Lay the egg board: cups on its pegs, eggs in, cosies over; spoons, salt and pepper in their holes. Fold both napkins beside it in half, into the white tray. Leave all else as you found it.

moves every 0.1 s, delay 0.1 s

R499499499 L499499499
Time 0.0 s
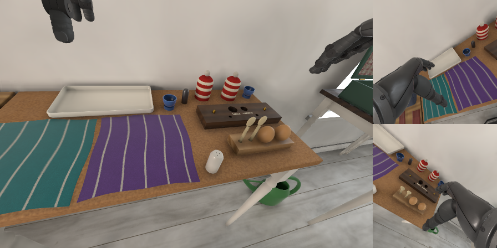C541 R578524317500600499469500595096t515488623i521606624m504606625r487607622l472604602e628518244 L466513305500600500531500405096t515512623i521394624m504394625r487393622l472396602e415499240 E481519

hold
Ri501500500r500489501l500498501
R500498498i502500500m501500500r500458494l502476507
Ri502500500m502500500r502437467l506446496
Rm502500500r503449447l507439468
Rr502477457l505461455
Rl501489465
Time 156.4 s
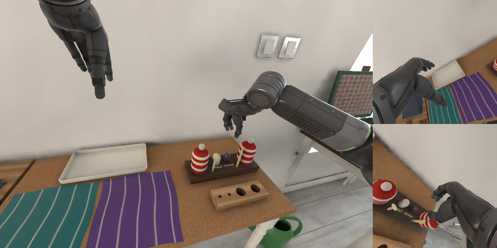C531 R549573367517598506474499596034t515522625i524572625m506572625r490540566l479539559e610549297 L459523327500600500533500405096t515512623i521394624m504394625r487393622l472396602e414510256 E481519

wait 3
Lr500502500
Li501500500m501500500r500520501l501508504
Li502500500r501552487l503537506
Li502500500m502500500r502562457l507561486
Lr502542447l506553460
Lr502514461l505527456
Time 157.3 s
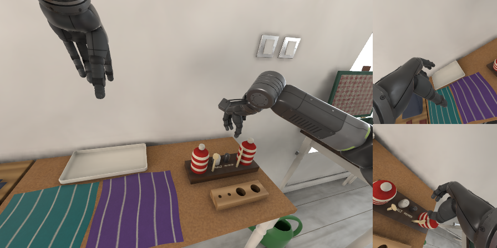C531 R549573367517598506474498596034t515522625i524572625m506572625r490540566l479539559e610549297 L459523327500600500533500405096t515512623i523395624m506394625r489455594l476448600e414510256 E481519

Lr501501487l501504474
Lr500500498l500500491
R499499498t500497500i500503500m500503500 Lt500498501i501506501m500503500r500500497l500499495
R496499496500499500500t500491500i500508500m500508500 L498503497500501500500t500492501i501511501m500508500
R492499493499499500500i500508500m500508500 L495508495500502500500t500489501i500514501m500512500
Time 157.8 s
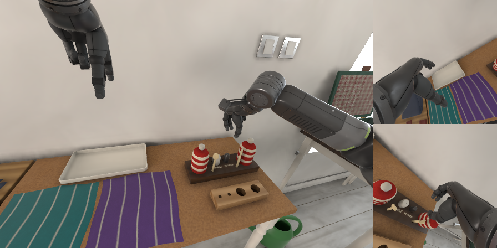C531 R549573367517598506474498596037t515521625i524573625m506573625r490540566l479539559e610549297 L459523327500600500533500405096t515511623i524398625m506396625r490460567l479461561e413511256 E481519

R486498489499498501500 L492513493500503500500t500488501i500512500m500512500l500500499
R482497486499497502500 L490517492500504500500t500488500i500511500m500512500
R477498483499496503500 L488523490500506500500t500488500i500510500m500512500
R474498480499496503500 L487527489500507499500t500489500i500505500m500511500
R470498477498496503500 L485531488500507499500t500495500i500504500m500505500
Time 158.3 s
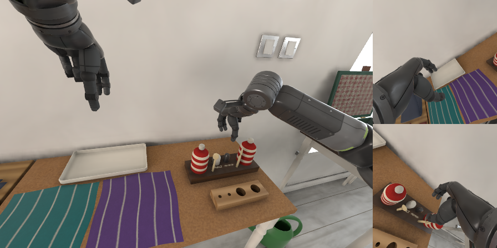C531 R541573361514599505469499595052t515513625i524580625m506580625r490540566l479539559e608549299 L455532324499600500526500403061t515492624i524417626m506415625r490460566l478461560e403517254 E481519

R468497476498496503500e491496507 L483533487500508500500t500496500m500503500
R466498476498495504500e488494508 L483534486500508500500t500494500i500505500m500503500r500500499l500500499
R467498476498495504500 L484534486500508500500t500499500i500501500m500501500r500499500l501500500
R467498475498495504500 L485534487500508500500i500499500
R468499475498495503500 L486535489499509500500r500500501
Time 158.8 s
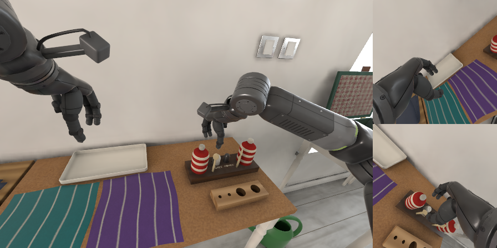C531 R525573349508600503462500592052t515513625i524580625m506580625r490540566l479539559e603547303 L447550318500600501512501401050t515485625i524421626m506420625r490460566l479461560e389529247 E481519

R467500475498494504500 L488537490499509499500
R468502476498494504500 L491537491500507499500
R470507476498495504500 L493538492500504500500
R472512476498496503500e487500508 L496538493
R475520478 L499539495
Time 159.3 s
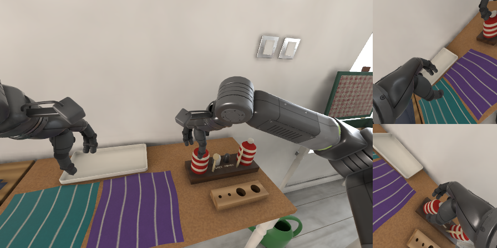C531 R509575337501600500454500589052t515513625i524580625m506580625r490540566l479539559e596547308 L442569314500600500501500400052t515487625i524420626m506420625r490460566l479461560e382541242 E481519

R478526480 L501540496
R481530482 L503539498
R485533484 L504539499e498516501
R488535486 L505539499e498516501
R490536488 L505539499e499517502
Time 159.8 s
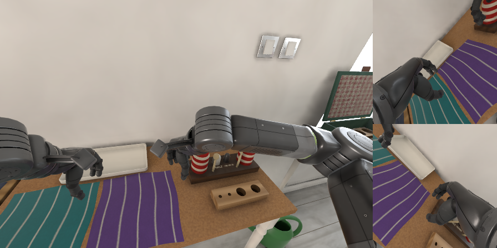C531 R499589328501600499452501588052t515513625i524580625m506580625r490540566l479539559e589552312 L444589313500600500501500400052t515487625i524420626m506420625r490460566l479461560e380550241 E481519

R493535491 L504537499
R496534494 L503535499
R499529497 L502529499
R500524499 L501524499
R500518499 L500517499
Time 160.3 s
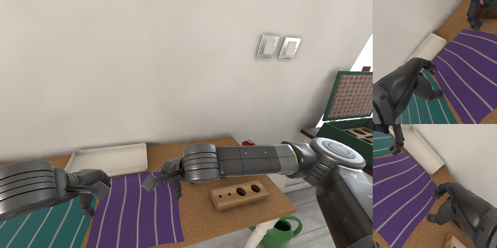C531 R497606325501600499452501588052t515513625i524580625m506580625r490540566l479539559e587560313 L445607313500600500501500400052t515487625i524420626m506420625r490460566l479461560e380558242 E481519

R500513499e500504500 L500513499
R500506499 L500506499
hold
L500499499
hold
hold
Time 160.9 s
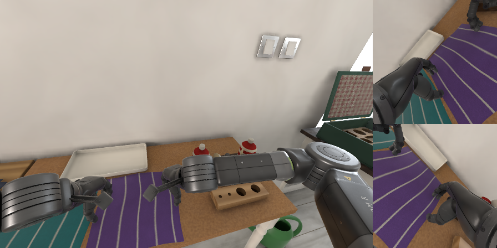C531 R496611325501600499452501588052t515513625i524580625m506580625r490540566l479539559e587561313 L445611313500600500501500400052t515487625i524420626m506420625r490460566l479461560e380560242 E481519

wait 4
R501499500 L501498499
hold
hold
hold
E509504
E532517
E564534
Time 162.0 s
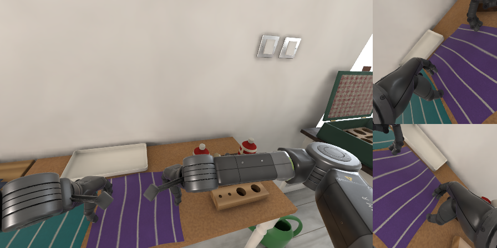C531 R497611325501600499453501588052t515513625i524580625m506580625r490540566l479539559e588561312 L445611313500600500501500400052t515487625i524420626m506420625r490460566l479461560e380560242 E482520

E592548
E603553
E591547
E561532
hold
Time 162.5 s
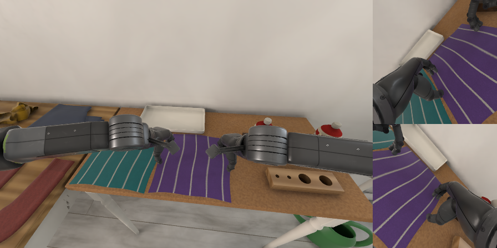C543 R531605321500600499488501599052t515513625i524580625m506580625r490540566l479539559e611556275 L478605328500600500464500407052t515487625i524420626m506420625r490460566l479461560e392555286 E507533

hold
hold
hold
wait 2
R500501500 L500501499
R499503500501501500500 L500503499500499500500
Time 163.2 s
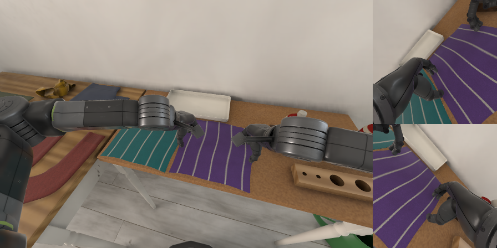C548 R548606316500600499502501600052t515513625i524580625m506580625r490540566l479539559e621557260 L497606331500600500451500413052t515487625i524420626m506420625r490460566l479461560e406555301 E512536

R498506500500503500500 L501506498500497500500
R498508500500503500500 L501507499500497500500
R499508500500503500500 L501507499500497500500
R499505500 L500505499
R499502500500502500500
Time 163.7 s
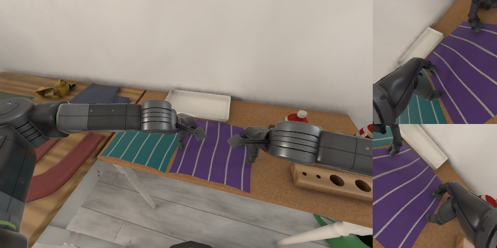C548 R548610317500600500506500600052t515513625i524580625m506580625r490540566l479539559e620559261 L498610331500600500455500411052t515487625i524420626m506420625r490460566l479461560e407557302 E512536

R500500499500501500500 L500500499
hold
R500499499
hold
L500500499
R500501499 L500501499
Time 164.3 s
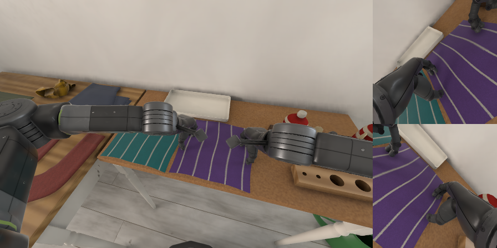C548 R547610317500600499507501600052t515513625i524580625m506580625r490540566l479539559e619559261 L498610330500600500455500411052t515487625i524420626m506420625r490460566l479461560e407558302 E512536

R500503499 L500502499
R500504499 L500503499
R500504499 L500503499500499500500
Rm501500500
Lt500499500m501500500
